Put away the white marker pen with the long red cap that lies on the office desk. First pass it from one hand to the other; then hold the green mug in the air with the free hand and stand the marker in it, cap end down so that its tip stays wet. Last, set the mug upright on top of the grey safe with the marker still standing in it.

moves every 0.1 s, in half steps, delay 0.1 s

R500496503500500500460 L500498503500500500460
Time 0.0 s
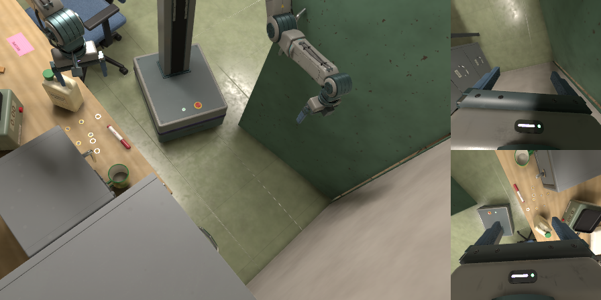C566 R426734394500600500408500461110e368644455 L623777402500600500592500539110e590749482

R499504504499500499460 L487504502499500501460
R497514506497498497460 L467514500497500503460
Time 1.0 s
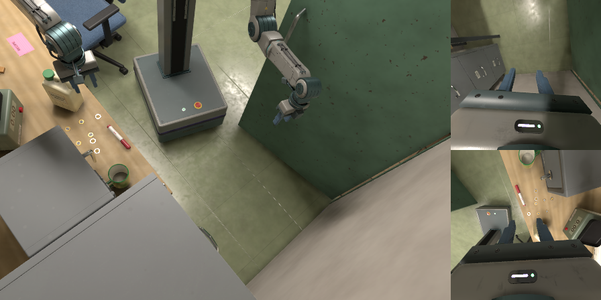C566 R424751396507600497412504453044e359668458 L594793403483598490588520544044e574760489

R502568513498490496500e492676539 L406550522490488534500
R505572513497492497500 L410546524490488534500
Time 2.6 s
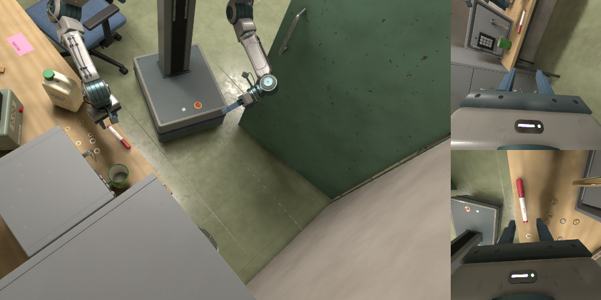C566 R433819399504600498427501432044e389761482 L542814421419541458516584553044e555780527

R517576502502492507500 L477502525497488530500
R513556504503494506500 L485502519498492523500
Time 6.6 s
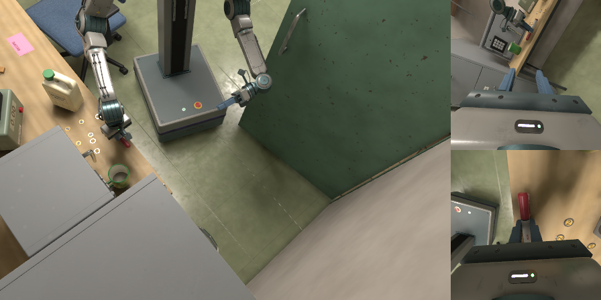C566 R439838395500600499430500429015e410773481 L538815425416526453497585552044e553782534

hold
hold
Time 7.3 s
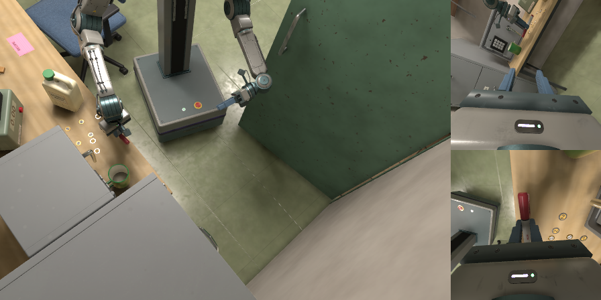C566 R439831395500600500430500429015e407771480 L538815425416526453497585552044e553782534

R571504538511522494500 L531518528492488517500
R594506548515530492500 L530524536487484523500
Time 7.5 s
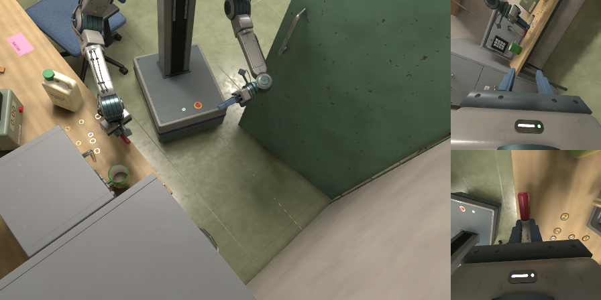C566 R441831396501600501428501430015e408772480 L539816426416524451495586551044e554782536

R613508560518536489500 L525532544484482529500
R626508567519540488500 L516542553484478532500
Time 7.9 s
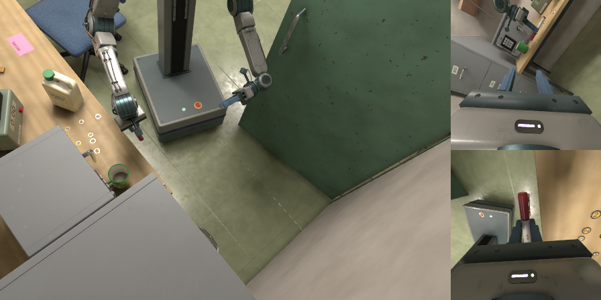C566 R456833404506599508418510444015e419777483 L543820432419509443479587544044e557783542

R639506570525544488500 L488564593500484527500
R639506570524544489500 L479556600504492522500
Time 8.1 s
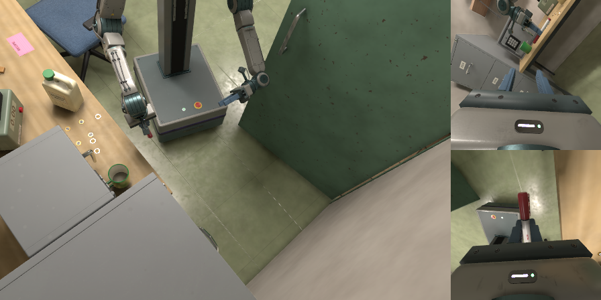C566 R467834409511599513412516455015e426779486 L543825437422502438470586541044e556783547

R639504570524544489500 L473534597504500520500
R640504572524544489500 L471514590499506518500
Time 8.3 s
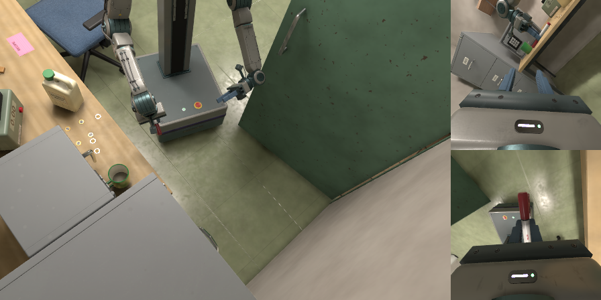C566 R477834415515597518408521466015e434781488 L542830444424497435462584540044e555784551

R640502572524544489500 L475494575495510517500
R639500570525544490500 L480486557492510514500
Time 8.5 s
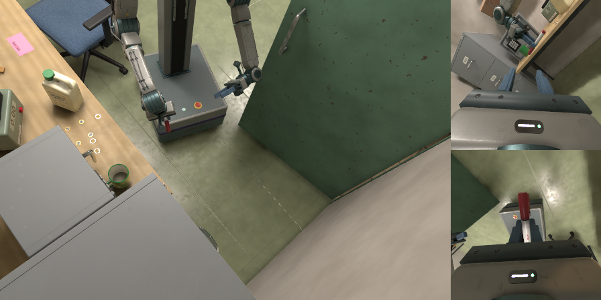C566 R488835420520595522406525479015e442782492 L540832452424493436459581541044e554783556

R636500571525542490500 L487484535493508510500
R632498567525540490500
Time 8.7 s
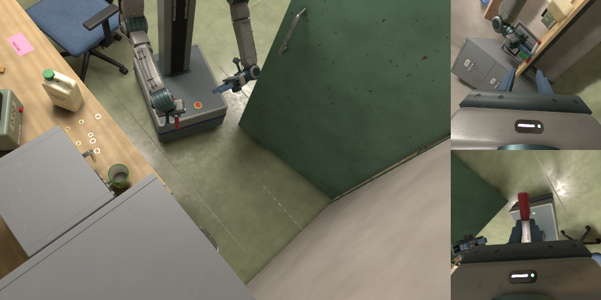C566 R499835425526593525404528492015e449783495 L538831457422489438456580540044e554783558

R620498561522536491500
R606498554520534494500
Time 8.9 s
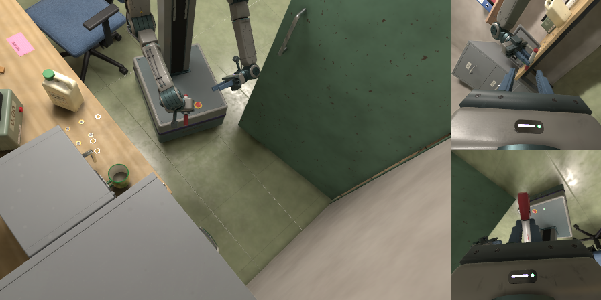C566 R509836431531591528405531504015e456783498 L537830459422487439455580540044e553783559

R587496544515528495500
R568496535513522495500
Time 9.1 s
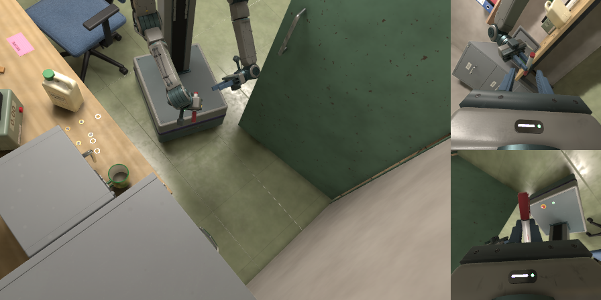C566 R518836435535589530406532515015e462783501 L537830459421486440455580540044e553783559

R543496524
R523498513
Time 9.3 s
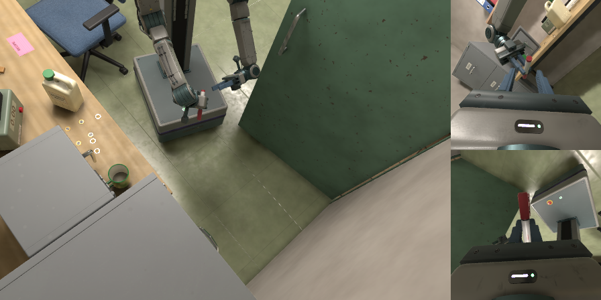C566 R524835438538587531408532522015e466782503 L537830459421486440455580540044e553783559

L499498501
R502498504
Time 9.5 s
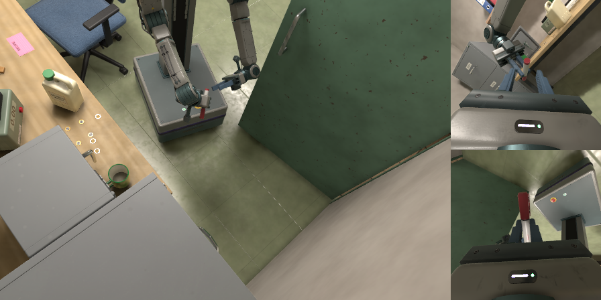C566 R526835439540586531409533525015e468782504 L537830459421486440455580540044e553783559

hold
hold
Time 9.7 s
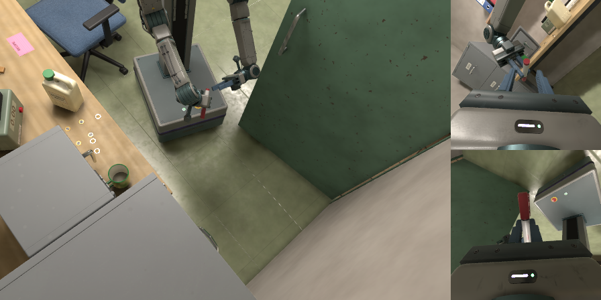C566 R527835439540586531409533525015e468782505 L537830459421486440455580540044e553783559

hold
hold
R497498500
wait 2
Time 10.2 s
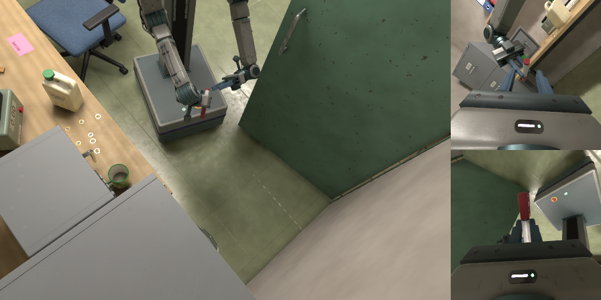C566 R527835439540586531409533525015e468782505 L537830459421486440455580540044e553783559

L483494489
L465492476
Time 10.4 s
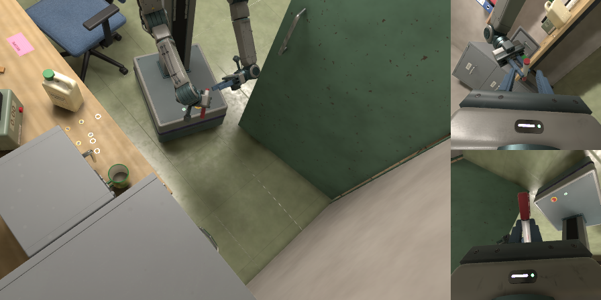C566 R526835439540586531409533525015e468782505 L537830459421486440455580540044e553783559

L447488463500498500500
L442488457
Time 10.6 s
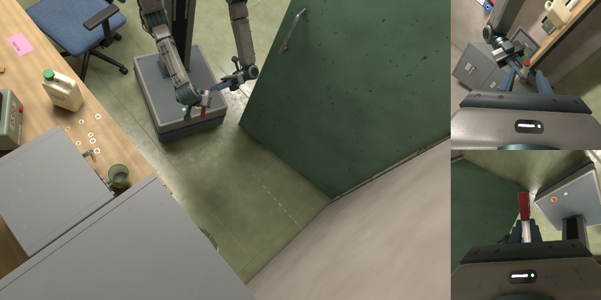C566 R527835439540586531409533525015e468782505 L535830457421486440455580540044e552783558

L444490460
L453490468499500499466
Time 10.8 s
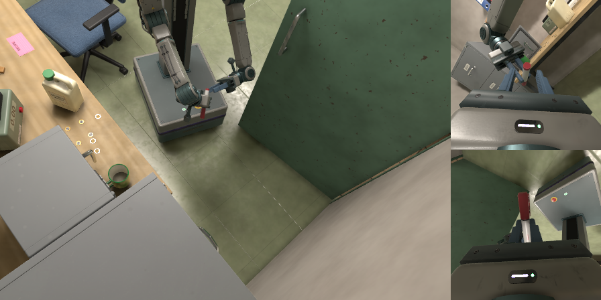C566 R526835439540586531409533525015e468782505 L530829453422486439455580540044e549783556

R500498503500502500500 L468492479
L481494488
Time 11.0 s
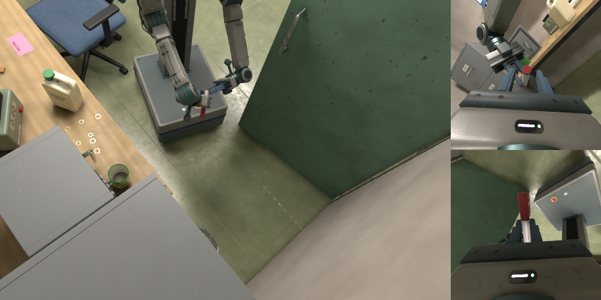C566 R526835439540586531409533525015e468782505 L526828451422486439455580540044e546783554

L491496495500500500500
R500498500500500500500
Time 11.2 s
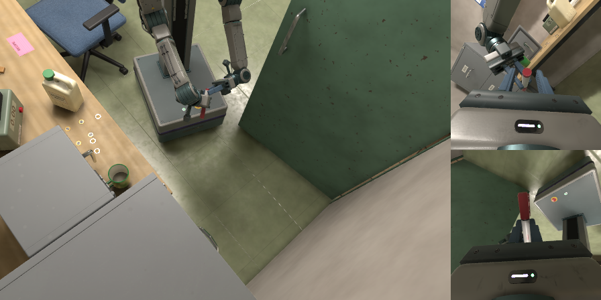C566 R526836439540586531409533526015e468782505 L525828450422486439455580539040e545783553

R500498500
hold
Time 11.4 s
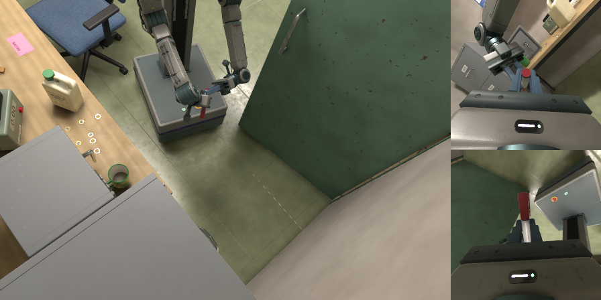C566 R527835439540586531409533526015e468782505 L525828450422486439455580540016e545783553

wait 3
R499498501500500500528
hold
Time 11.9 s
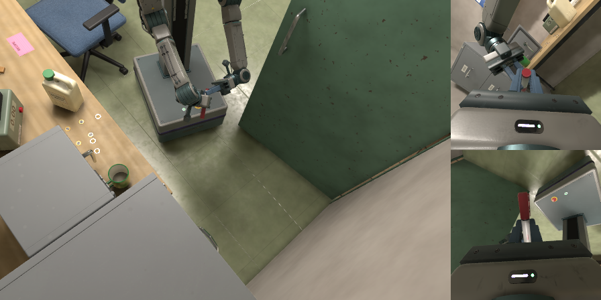C566 R527835439540586531409533526015e468782505 L525828450422486439455580540015e545783553

hold
hold
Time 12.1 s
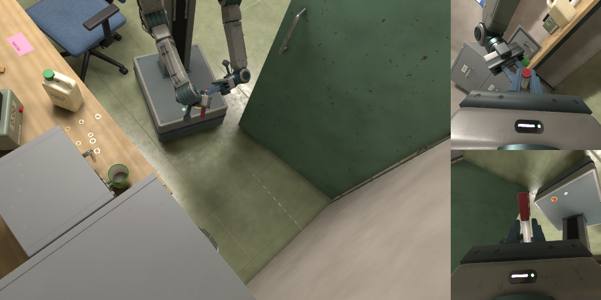C566 R526836439540586532409533526035e468782505 L525828450422486439455580540015e545783553

hold
hold
R496488499
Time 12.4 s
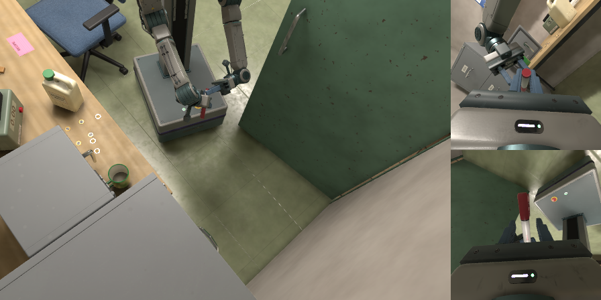C566 R526836439540586532409533526043e468782505 L525828450422486439455580540015e545783553

R486470492
R469456477494500503500
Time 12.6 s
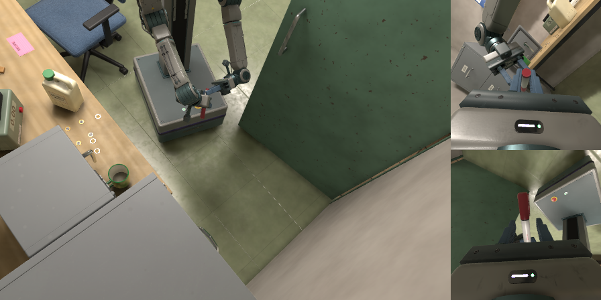C566 R526835439540586532409533526043e468782505 L525828450422486439455580540015e545783553

R450448457486502506500
R434456439476506511540 L503492494503500500500
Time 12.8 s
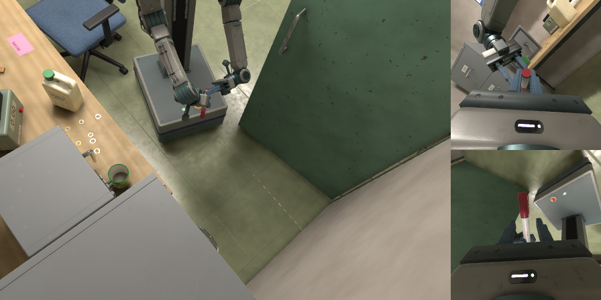C566 R524832437540587531409532526043e467782504 L525828450422486439455580540015e545783553

R422474425467508516540 L509482484509500502500
R417490421461510519540 L516468471516502504500
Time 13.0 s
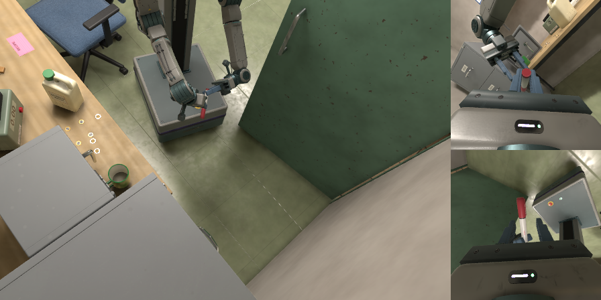C566 R519828432537589524408531525043e464783503 L525828449422486439455580540015e545783553

R414500419457510520540 L522454458523504505500
R414504419453510522540 L530442446529504504500
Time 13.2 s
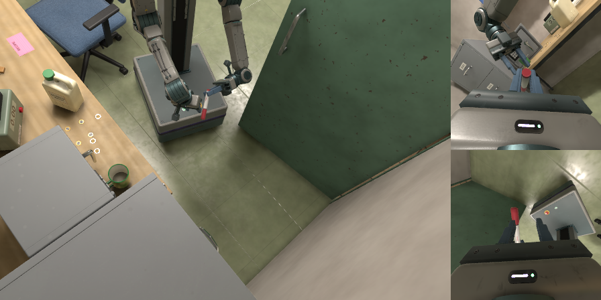C566 R513828426534593514408530524045e460783502 L526826447422488439454577544015e545783552

R414504416453508522538 L534432436533504506500
R414504416453508522500 L538424432536504506500
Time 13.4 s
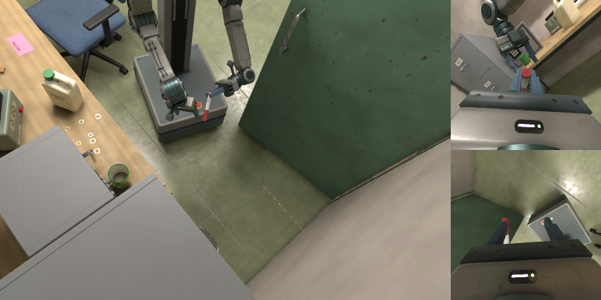C566 R506828420529596502407527523089e456783502 L529821443421492439454573550015e545783551

R413504417454508523500 L539420430538502505500
R412502419454510523500 L542416427540502507500
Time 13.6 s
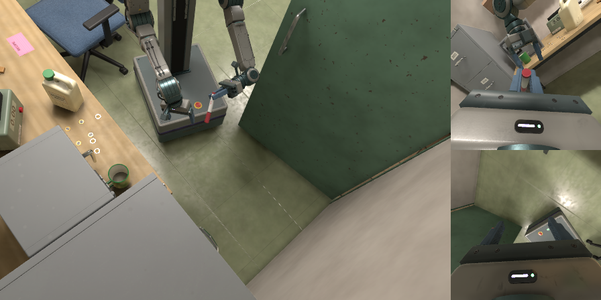C566 R500829413523597490406525522094e453784502 L531816437420497440454567558015e546783549

R412498419453510525500 L544416429541500505500
R412496419453508525500 L545414430543500507500
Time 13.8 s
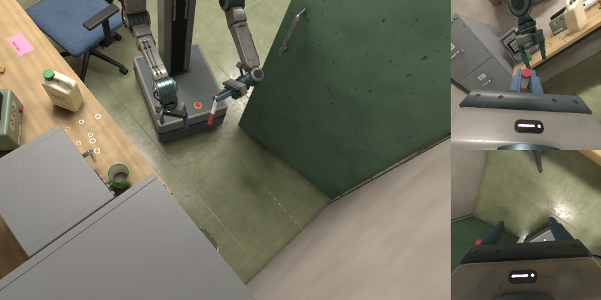C566 R493829407517596478405522522094e449784502 L535810432420502440453560565015e547783547

R410494420453508525500 L548412430543500507500
R409494419453506525500 L548408430543498507500
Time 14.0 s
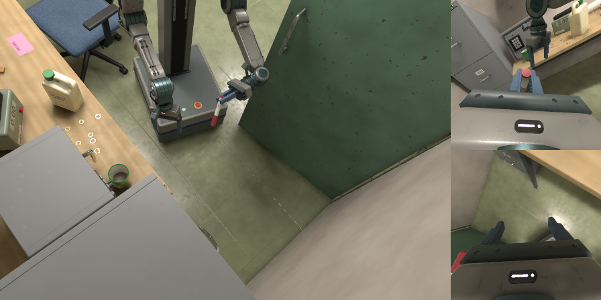C566 R486829401510593466404518522094e446784503 L538803426420507441452552571015e549783543

R407492420453506525500 L548406430544498505500
R407490420453506525500 L545406430545496504500
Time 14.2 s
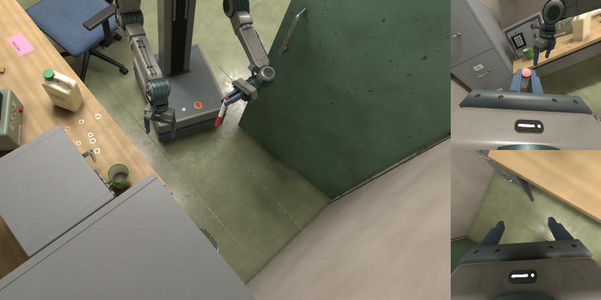C566 R479829394503589454403515521094e442783503 L542797421420513442452542576015e552782538

R407488420454504523500 L544404432547496505500
R408486423454504523500 L537406433545494504500
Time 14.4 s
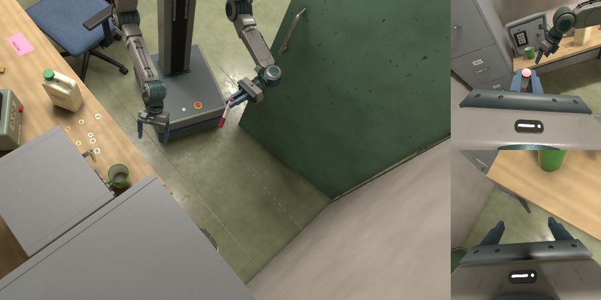C566 R472829388497583444403511521094e439783502 L545790415420519443451532581015e555781532

R409486425454502523500 L531408436544492502500
R413484429456502522500 L522414441543492501500
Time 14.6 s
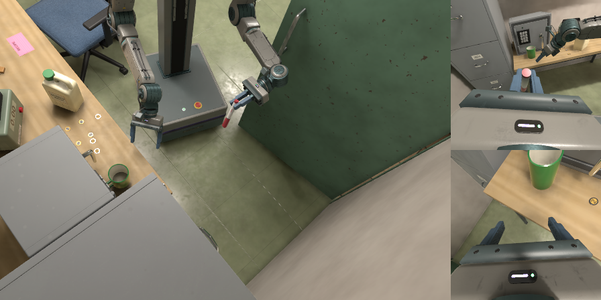C566 R465828382492575435403508521094e435783501 L548783410420525445449522583015e557780525

R421484435460500520500 L513424447538492500500
R431484445467498516500 L507434454531492499500
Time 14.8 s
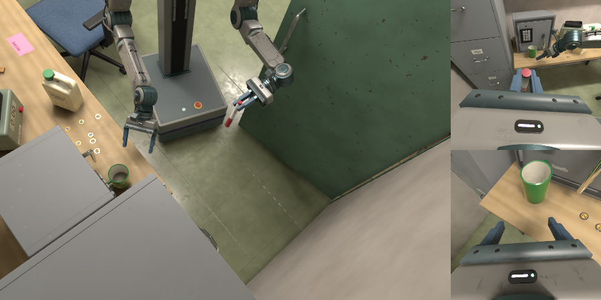C566 R458827376487566426402504521094e431782500 L550776405421531446447512584015e559778518

R443486456474498514500 L501446463525492499500
R459488468481498509500 L499460475517494499500
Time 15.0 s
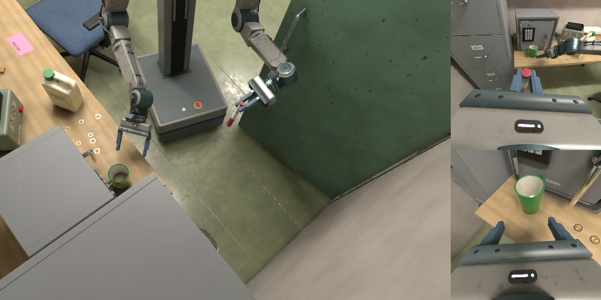C566 R453826372485559421402502520094e428781499 L551772401423536448446505584015e560775512

R475492483 L499474486
R488492492
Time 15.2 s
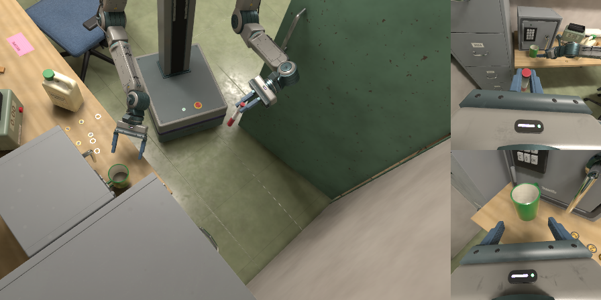C566 R450825369484555418402500520094e426781498 L550769399423538448444501583015e560774509

hold
R499496501499500501500
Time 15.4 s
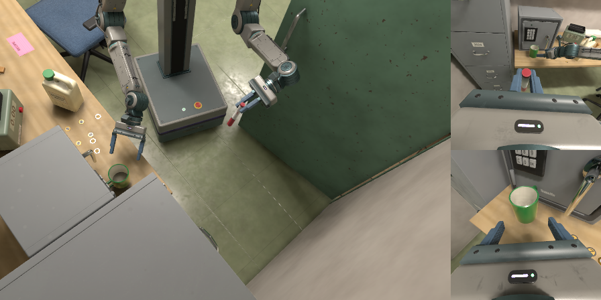C566 R449825368484553417402500519094e425780497 L550768399424539448444500583015e560773507

hold
hold
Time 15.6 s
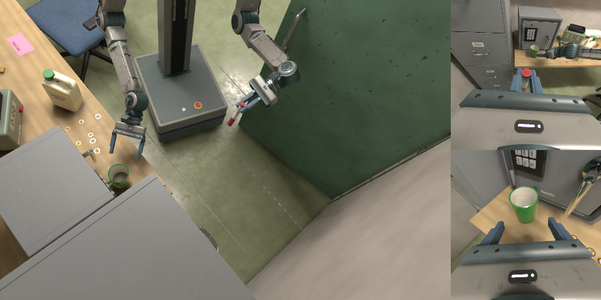C566 R449825368484553417402500519094e425780497 L550768399424539448444500583015e560773507

hold
R499502486
R496508469
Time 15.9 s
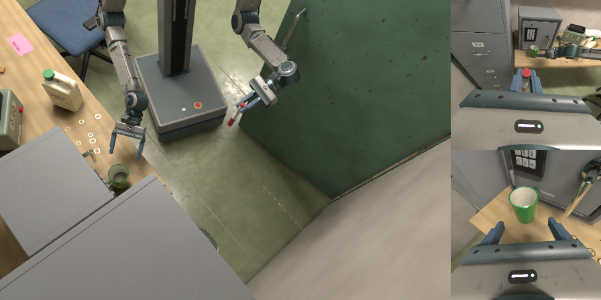C566 R449825368484553417402500519094e425780497 L550768399424539448444500583015e560773507

R492516447
R489522435
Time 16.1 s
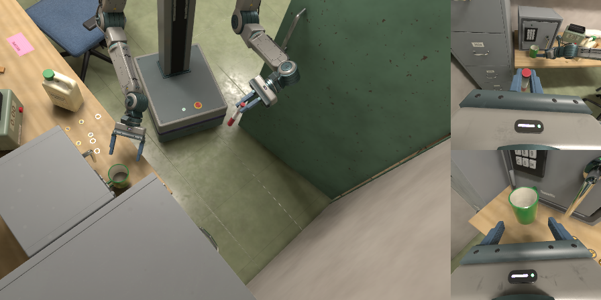C566 R448826366484553417402500519094e425780495 L550768399424539448444500583015e560773507

R487524428
R487522431
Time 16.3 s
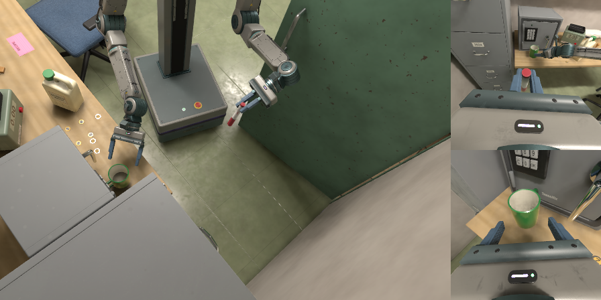C566 R448828362483553417402500519094e426780491 L550768399424539448444500583015e560773507

R488518440
R489514449
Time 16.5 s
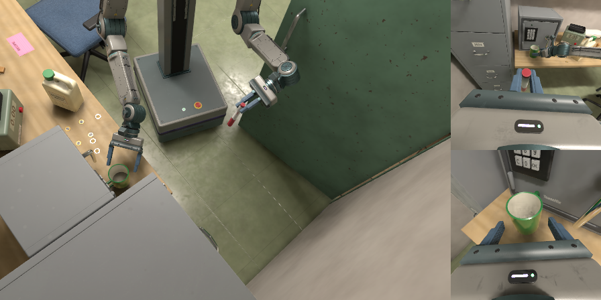C566 R447830356484553417402500519094e428779486 L550768399424539448444500583015e560773507

R491512462
R494508471
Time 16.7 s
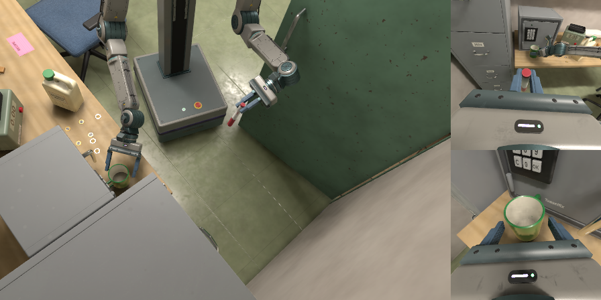C566 R446831351484553417402500519094e429779481 L550768399424539448444500583015e560773507

R496504483
R498500490
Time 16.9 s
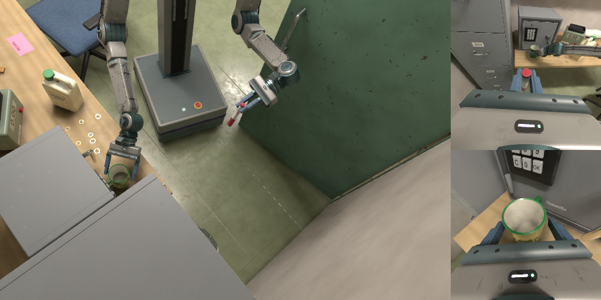C566 R445832349484553417402500519094e430778478 L550768399424539448444500583015e560773507

hold
hold
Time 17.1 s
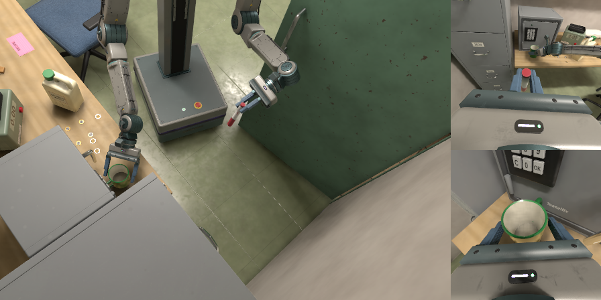C566 R445833348484553417402500519094e430778477 L550768399424539448444500583015e560773507

hold
hold
hold
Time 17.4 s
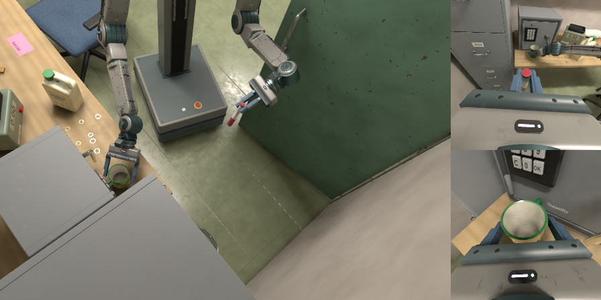C566 R445833347484553417402500519094e430778477 L550768399424539448444500583015e560773507

R503496503
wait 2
R503496503500500500469
hold
